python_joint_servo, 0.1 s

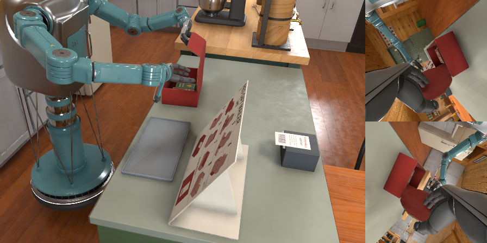R joints 89 49 -89 73 -18 41 16, 668 -182 176, 84 44 -33, -47 88 0, 50, tips 15 15 124, 22 79 126, 4 80 125. L joints 56 29 -20 73 100 -68 -137, 667 181 176, 83 -45 -32, 47 88 0, 49, tips 15 -14 125, 21 -79 125, 4 -79 125. Torso joints 261. Base. Camera 788 -1330 739, -10 82 -56, 99 14 4
right.servo_j([1.555, 0.848, -1.557, 1.278, -0.307, 0.716, 0.276])
right.gripper.move(0.050)
right.move_thumb(0.015, 0.015, 0.124)
right.move_index(0.022, 0.079, 0.126)
right.move_middle(0.004, 0.080, 0.125)
left.servo_j([0.971, 0.514, -0.343, 1.279, 1.740, -1.180, -2.390])
left.gripper.move(0.049)
left.move_thumb(0.015, -0.014, 0.125)
left.move_index(0.021, -0.079, 0.125)
left.move_middle(0.004, -0.079, 0.125)
torso.move(0.261)
base.move(0.000, 0.000, 0.000)

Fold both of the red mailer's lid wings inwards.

right.servo_j([1.548, 0.817, -1.547, 1.220, -0.302, 0.750, 0.261])
right.gripper.move(0.049)
right.move_thumb(0.016, 0.015, 0.124)
right.move_index(0.021, 0.079, 0.126)
left.servo_j([0.998, 0.496, -0.346, 1.220, 1.747, -1.197, -2.427])
left.gripper.move(0.050)
left.move_thumb(0.015, -0.014, 0.124)
